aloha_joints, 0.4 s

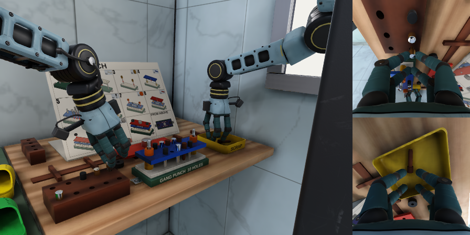R joints 9 34 -25 74 36 -72 -151, 415 -342 33, 0 0 -100, -95 31 0, 17, tips 19 -16 131, 19 17 131, -19 16 131, -19 -16 131. L joints 34 32 -81 91 -129 52 64, 363 37 67, 3 -35 -94, 100 9 0, 7, tips 19 14 130, 19 -9 130, -19 -5 130, -19 5 130. Torso joints 908. Base. Camera -121 232 295, 77 -58 -25, -59 -80 3
[0.598, 0.559, -1.409, 1.586, -2.252, 0.901, 1.117, 0.06, 0.019, 0.014, 0.130, 0.019, -0.009, 0.130, -0.019, -0.005, 0.130, -0.019, 0.005, 0.130, 0.159, 0.589, -0.428, 1.294, 0.631, -1.257, -2.638, 0.15, 0.019, -0.016, 0.131, 0.019, 0.017, 0.131, -0.019, 0.016, 0.131, -0.019, -0.016, 0.131, 0.908, 0.000, 0.000, 0.000]

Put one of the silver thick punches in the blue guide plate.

[0.668, 0.630, -1.391, 1.785, -2.230, 1.025, 1.210, 0.00, 0.019, 0.005, 0.126, 0.019, 0.008, 0.122, -0.019, 0.009, 0.122, -0.019, -0.010, 0.122, 0.104, 0.670, -0.358, 1.532, 0.677, -1.418, -2.575, 0.15, 0.019, -0.016, 0.131, 0.019, 0.017, 0.131, -0.019, 0.016, 0.131, -0.019, -0.016, 0.131, 0.908, 0.000, 0.000, 0.000]
